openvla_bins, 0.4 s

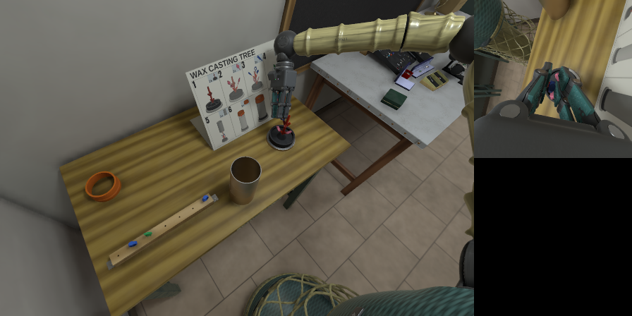R 160 -165 790, -5 97 25, -50 -24 83, 15. Base. Camera 707, 6 -53 -85

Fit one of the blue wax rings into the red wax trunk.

128 125 127 128 128 128 36 128 128 128
